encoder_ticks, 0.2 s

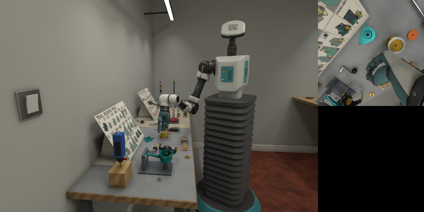R joints 10 15 109 23 -93 149, 521 -271 891, 73 48 -49, -33 -37 -87, 7, tips 14 33 124, 23 52 125, 6 59 126, -10 43 56, -22 42 51. Torso joints 390. Base. Camera 1403 432 1300, -76 -61 -21, -62 78 -2
2165,2219,3290,2314,987,3744,7,14,33,124,23,52,125,6,59,126,-10,43,56,-22,42,51,390,0,0,2048

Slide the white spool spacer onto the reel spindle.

2199,2146,3236,2316,1044,3766,0,14,43,121,23,50,124,6,50,122,-10,42,56,-21,41,51,390,0,0,2048
